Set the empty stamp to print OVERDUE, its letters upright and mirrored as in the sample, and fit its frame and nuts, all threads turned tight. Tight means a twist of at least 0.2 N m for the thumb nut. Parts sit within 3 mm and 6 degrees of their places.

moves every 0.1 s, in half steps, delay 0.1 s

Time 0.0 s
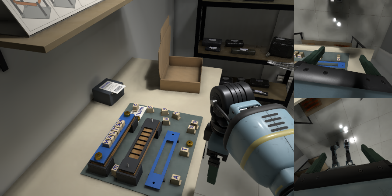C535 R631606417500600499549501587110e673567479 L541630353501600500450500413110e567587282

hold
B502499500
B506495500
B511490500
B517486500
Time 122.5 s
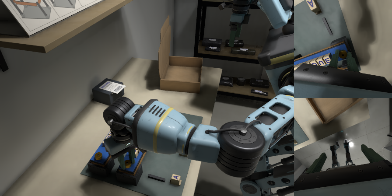C535 R595606509500600499549501587110e636568572 L476655375501600500407501462025e545601342

L499500502501616502500e501498498
L499500502499618502500
L499500502499618502500
L501500502501618502500
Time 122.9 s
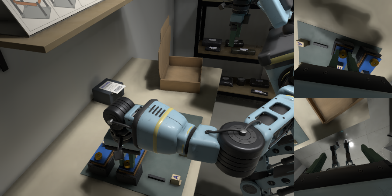C535 R595606509500600499549501587110e636567572 L476655375500600500412500548025e545601342

L501500502500616500500e499498498
L500500500500616500500
L500500500501616502500
L500500500500616500500
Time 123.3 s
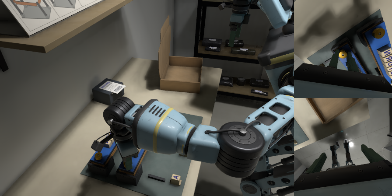C535 R595606509500600499549501587110e636567572 L476655375500600500471500596025e545601342

L500500500500608500500e500496500
L500500500500568500500
L500500500500522500500
L500500500500504500500
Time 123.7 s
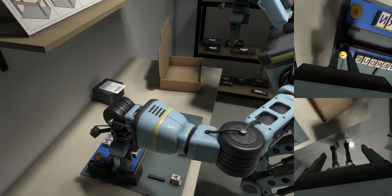C535 R595606509500600499549501587110e636567572 L476655375500600500533500594025e545601342

hold
L500500500500500500510
L500500500500500500509
hold
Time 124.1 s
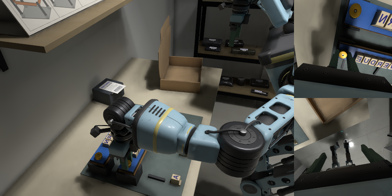C535 R595606509500600499549501587110e636567572 L476655375500600500533500594034e545601342

hold
L500500500500492500500
L500500500500452500500
L500500500500410500500
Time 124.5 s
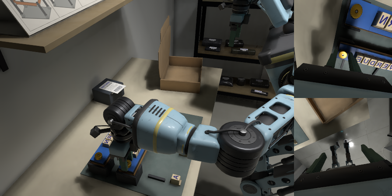C535 R595606509500600499549501587110e636567572 L476655375500600500518500598034e545601342

L500500500500392500500
L500500500500388500500e499496498
L500500500500388500500
L498498501502386499500
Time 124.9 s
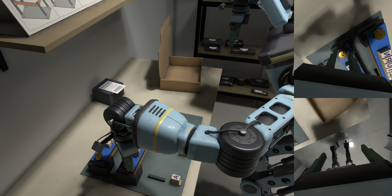C535 R595606509500600499549501587110e636567572 L476655375500600500439500579034e545601342

L500500500502388499500
L500500500500388500500e499496498
L500500500500388500500
L500500500500388500500
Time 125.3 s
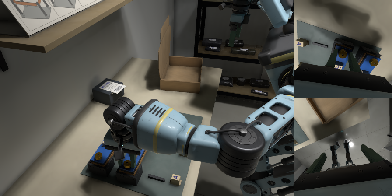C535 R595606509500600499549501587110e636567572 L476655375500600500401500516034e545601342

L502500499499388498500
L500500500502388499500
L500500500502388499500e499496498
L500500500500388500500
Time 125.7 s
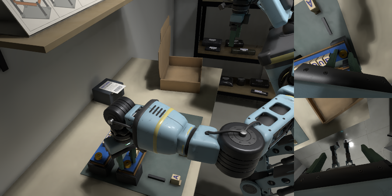C535 R595606509500600499549501587110e636567572 L476655375500600500423500436034e545602342

L500500500500388500500
L500500500502388499500
Re502500499 L500500500502388499500e500494500
L500500500500388500500
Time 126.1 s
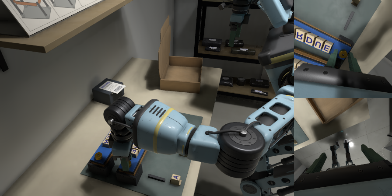C535 R595606509500600499549501587110e636567572 L476655375500600500508500400034e545601342

L500498500500388500500
L500500500502388499500
L500502500502388499500
L500500500500396500478e498496501
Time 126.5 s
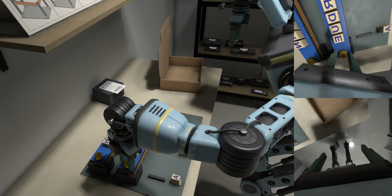C535 R595606509500600499549501587110e636567571 L476655375500600500581500441034e545601342

L500500500500436500500
hold
L498502501500496500500
L498502501500508500500
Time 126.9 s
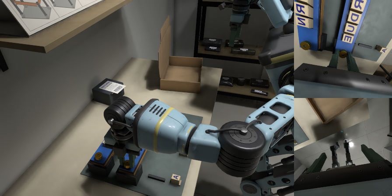C535 R595606509500600499549501587110e636567572 L476654375500600500594500467025e545601342

L498502501500548500500
L498502501500590500500
L498502501500610500500
L498502501500614500500e498498501
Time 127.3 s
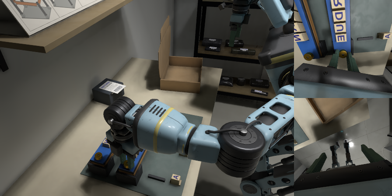C535 R595606509500600499549501587110e636567572 L476654375500600500563500422025e545601342

L498502501500616500500
L498502501500614500500
L498502501500614500500
L498502501499614502500e499498498
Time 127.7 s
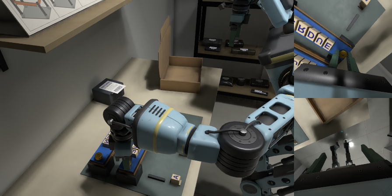C535 R595606509500600499549501587110e636567572 L476654375501600500492500400025e545601342

L498502501501614502500
L498502501500614500500
L498502501498614501500
Re502500499 L498502501499614502500e500496500
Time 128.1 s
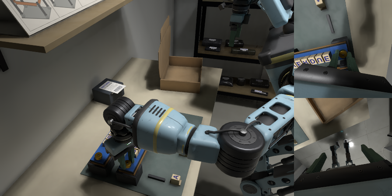C535 R595606509500600499549501587110e636567572 L476655375500600500414500449025e545601342

L498502501501614502500
L498502501501614502500
L498502501501612502500
L498502501501612502500
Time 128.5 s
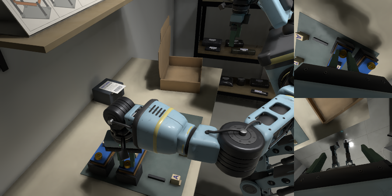C535 R595606509500600499549501587110e637567571 L476655375501600500406500533025e545601342

L498502501499612502500e499496498
L498502501501614502500
L498502501501612502500
L498502501501612502500
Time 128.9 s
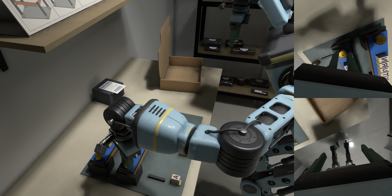C535 R595606509499600499549501587110e637567571 L476655375500600500463500593025e545601342

L498502501500612500500
L498502501500606500500e498496501
L498502501501564502500
L498502501501522502500
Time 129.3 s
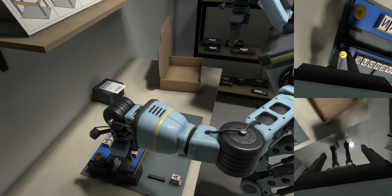C535 R595606509499600499549501587110e637567571 L476655375501600500530500596025e545601342

hold
hold
L498502501500500500510
L498502501500498500508
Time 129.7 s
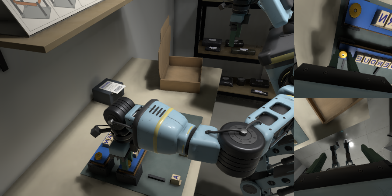C535 R595606509500600499549501587110e637567571 L476655375500600500534500594033e545601342

hold
hold
L500498500500492500500
L500498500500454500500
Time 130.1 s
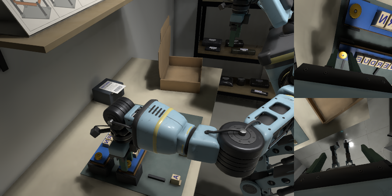C535 R595606509500600499549501587110e637567571 L476655375500600500532500595033e545601342

L500500500500410500500
L502502499500392500500
L500500500500388500500e499496498
L500500500500386500500
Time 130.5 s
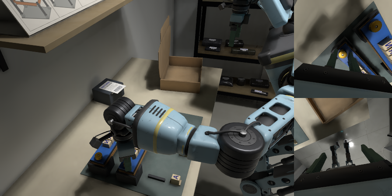C535 R595606509500600499549501587110e637567571 L476655375500600500457500590033e545601342

L500500500500388500500
L500500500502388499500
Re499500498 L500500500502388499500e500496500
L500500500500388500500
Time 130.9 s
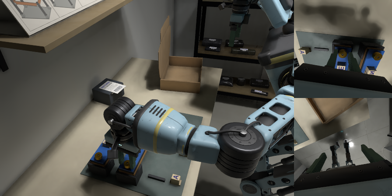C535 R595606509500600499549501587110e637567571 L476655375500600500404500527033e545601342

L500498500500388500500
L500500500502388499500
L500502500501386498500e499496498
L500500500501386498500
